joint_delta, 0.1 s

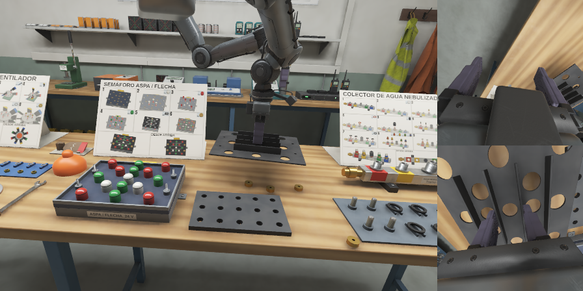R joints 21 70 -62 121 -64 -36 -25, 252 -326 134, 0 0 -100, -47 -88 0, 45. L joints 24 -11 -39 89 16 -115 25, 461 -50 271, 0 0 -100, 0 -100 0, 94. Torso joints 689. Base. Camera -104 -979 399, 30 88 -38, 95 -30 4

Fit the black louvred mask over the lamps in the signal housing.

R434573479557603479450490 L500500499500500500500500 B500500500
